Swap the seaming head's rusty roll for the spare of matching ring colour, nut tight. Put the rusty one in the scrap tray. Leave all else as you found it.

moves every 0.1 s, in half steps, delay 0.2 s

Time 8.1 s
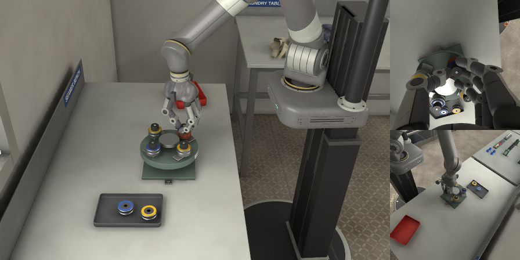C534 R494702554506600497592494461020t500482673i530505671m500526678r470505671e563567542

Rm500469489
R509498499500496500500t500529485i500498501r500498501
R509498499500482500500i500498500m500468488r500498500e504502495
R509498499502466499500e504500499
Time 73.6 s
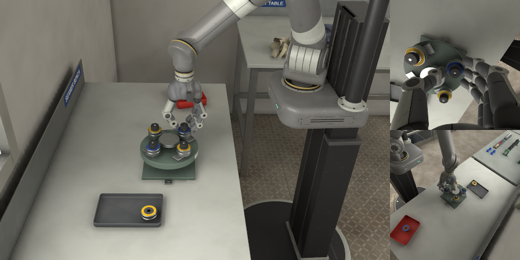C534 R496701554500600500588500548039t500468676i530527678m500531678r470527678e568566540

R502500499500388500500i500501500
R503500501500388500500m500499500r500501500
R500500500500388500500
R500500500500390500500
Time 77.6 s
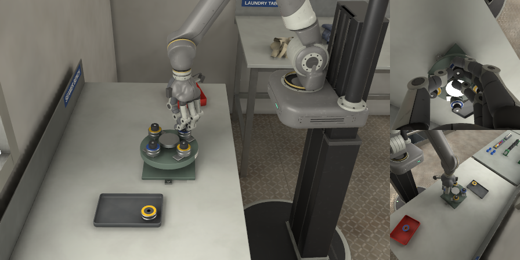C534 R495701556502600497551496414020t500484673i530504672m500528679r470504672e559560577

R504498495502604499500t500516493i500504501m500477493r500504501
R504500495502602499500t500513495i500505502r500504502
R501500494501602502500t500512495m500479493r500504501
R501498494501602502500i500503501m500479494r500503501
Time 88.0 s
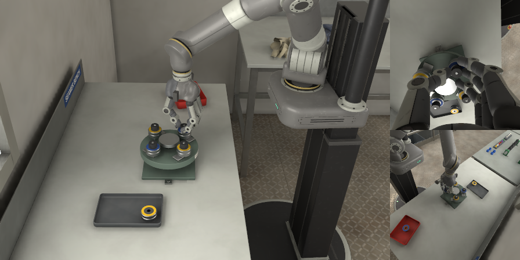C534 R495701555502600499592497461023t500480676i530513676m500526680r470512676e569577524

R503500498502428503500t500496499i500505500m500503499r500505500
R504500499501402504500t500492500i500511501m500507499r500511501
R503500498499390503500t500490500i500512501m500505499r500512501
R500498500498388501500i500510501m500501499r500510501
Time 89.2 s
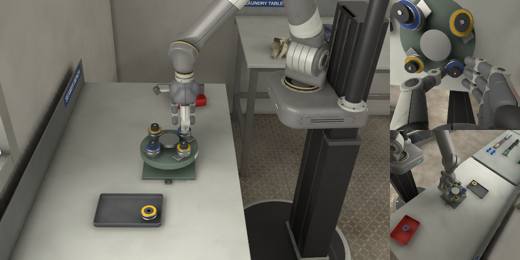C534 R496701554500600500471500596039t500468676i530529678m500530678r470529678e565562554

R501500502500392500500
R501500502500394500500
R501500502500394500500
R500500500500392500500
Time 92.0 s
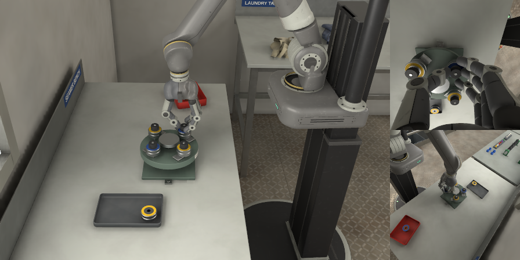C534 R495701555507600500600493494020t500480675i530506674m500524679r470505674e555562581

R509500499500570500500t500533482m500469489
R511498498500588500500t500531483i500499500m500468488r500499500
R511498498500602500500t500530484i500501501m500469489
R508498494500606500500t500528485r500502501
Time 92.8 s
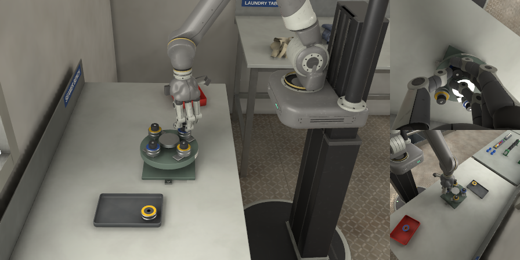C534 R496702556502600493522493403020t500483674i530499671m500526680r470498671e559560577

R499498491501598502500
R499498491500598500500
R497500492500596500500
R494500494501594502500
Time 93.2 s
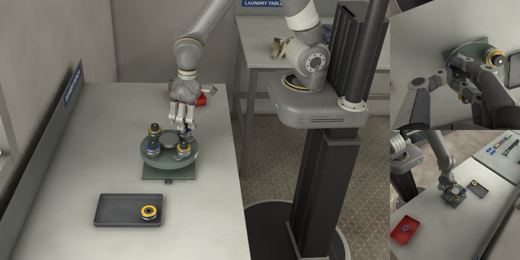C534 R497702555497600493449493414020t500482675i530500671m500526679r470499671e563559573

R494498494501592502500
R492498496500592500500t500525488
R491500497500592500500e506502465
R490500499501594502500
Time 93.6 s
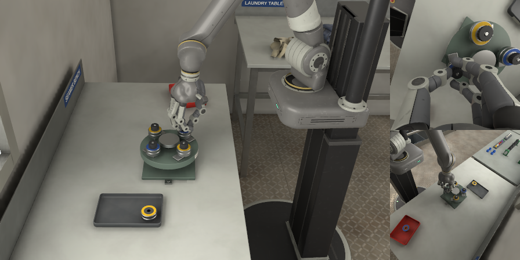C534 R497702554494600497406493467020t500482675i530500672m500526679r470499671e565558568

R490500499503594501500m500472490
R489500502500598500500
R491500504500602500500
R492500506500604500500
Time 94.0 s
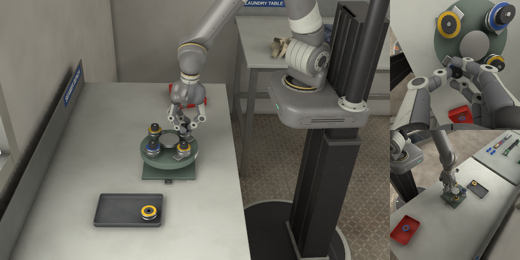C534 R497702553494600502408493538020t500482675i530500672m500526679r470499671e566559560

R493500507500608500500
R494500509500610500500
R495500511502612499500
R498500511502616499500t500524488i500501501r500501501
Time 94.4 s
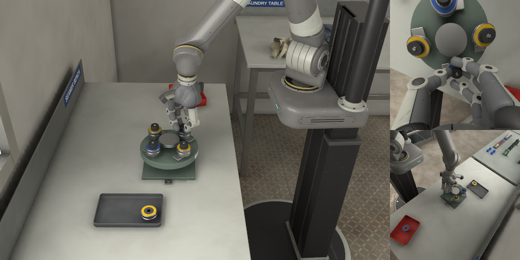C534 R495702553497600506464494593020t500482675i530500672m500525679r470499671e566562552

R499500513500616500500e497522452
R501500512500614500500
R503500512500610500500
R507500510499602498500
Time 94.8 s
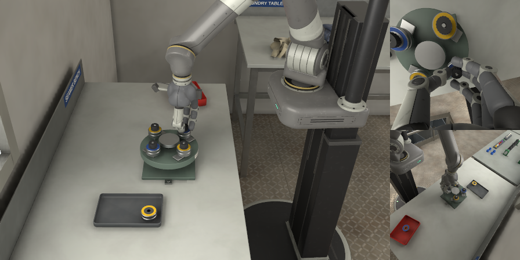C534 R494702554503600506547493588020t500481675i530501672m500525679r470500672e565566541

R509500506499594498500t500523489i500501500m500474490r500501500
R509500503500586500500
R510500501500578500500
R511502495499572498500t500523489i500499500m500474490r500498499
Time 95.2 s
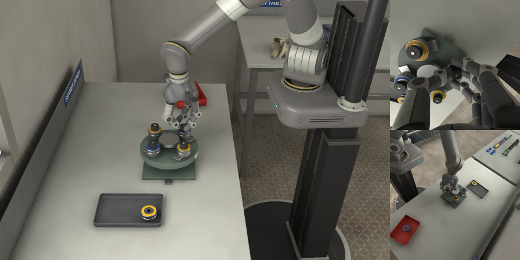C534 R494702556506600503593494536018t500482675i530501672m500524679r470501672e565571534

R510502493499564498500r500496499
R508500494499556498500t500525489m500473490
R507502493499548498500t500524489r500499500
R507502488499536498500
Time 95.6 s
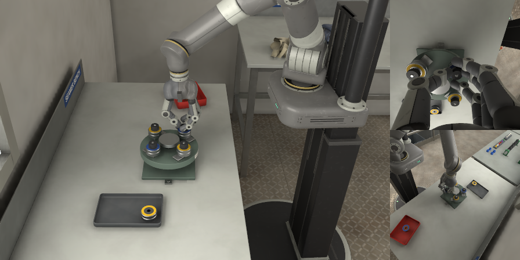C534 R495702557507600499599493489017t500483674i530500672m500523679r470499672e565574529

R505502489500522500500t500521491i500501501m500477492
hold
Rt500519492i500502501m500475491r500499500
R503502491497502499500t500518492
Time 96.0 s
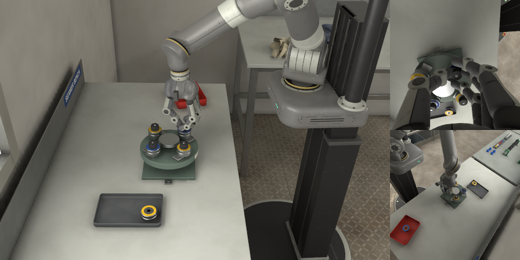C534 R495701557506600499596493473018t500483675i530501673m500524680r470501673e566576526

Rm500476491
Rt500517493i500502500r500501500
Rt500513495i500501500m500482494r500501500
R502502489500500500500t500504498m500494498r500500501
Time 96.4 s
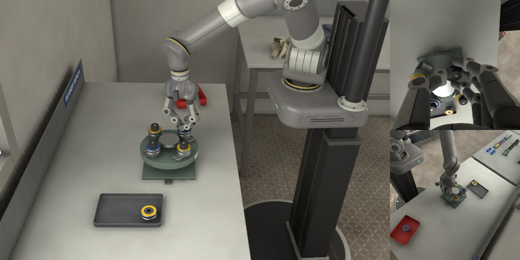C534 R495701557507600498596493473018t500482675i530503673m500523680r470501673e565576527

R502502489500496500500t500499500m500501500r500501500
R503502491500494500500t500498500i500501500m500502500r500502500
R502502492498494501500t500498500i500503500m500503500r500504500
R502500492500494507500t500497500i500505501m500504500r500505501
R504498492503492512500t500489500i500520503m500509499r500521504
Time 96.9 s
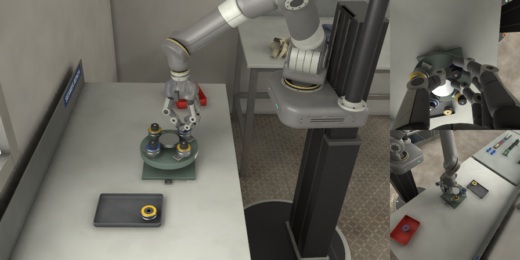C534 R495701556506600499597493476023t500479676i530503673m500525680r470502673e566575527

R504488495502494511500t500480499i500526503m500515498r500526504
R501478497t500479499i500524503m500509499r500525504
R498460501500498500500t500491500i500515502m500502499r500516502
R504442502500494500500t500499500i500508501m500499500r500509501
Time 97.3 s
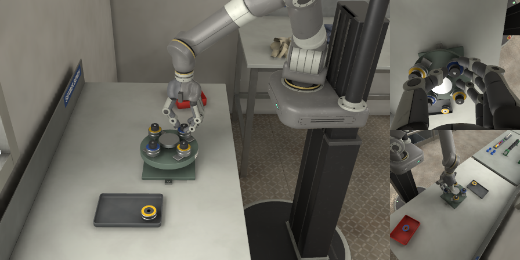C534 R496700554500600500598500481047t500466676i530524676m500536678r470523677e571573528

R514424503500478500500t500495501i500513501m500507500r500513501
R523414506500460500500t500486500i500519500m500516500r500520500
R525418510500450500500t500477500i500525500m500523500r500525500
R527428508502448499500t500473500i500527500m500526500r500527500
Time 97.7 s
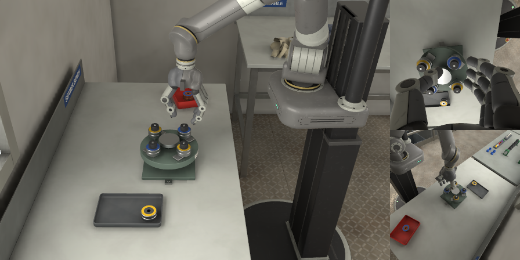C534 R497686555499600500600501493060t500458676i530539678m500540678r470539678e582564537

R526436507502450499500t500479500i500520500m500520500r500520500e545460593
R523448506502458499500m500511499r500511499
R519462507501470497500
R509480503501484497500
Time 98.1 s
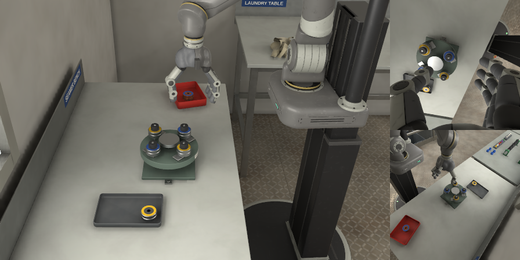C534 R503670557499600499595501530114t500431676i530568679m500568679r470568679e592554557

R502494499
hold
hold
hold
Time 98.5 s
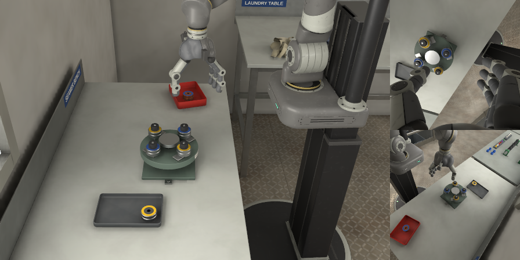C534 R505666557500600500592500540119t500428676i530570678m500570678r470570678e594554560

hold
hold
hold
hold
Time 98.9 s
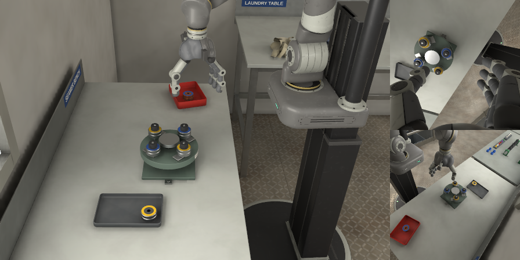C534 R505666557500600500592500540119t500428676i530570678m500570678r470570678e594554560

hold
hold
hold
hold
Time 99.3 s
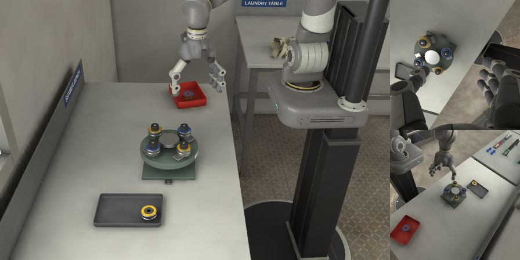C534 R505666557500600500592500540119t500428676i530570678m500570678r470570678e594554560

done
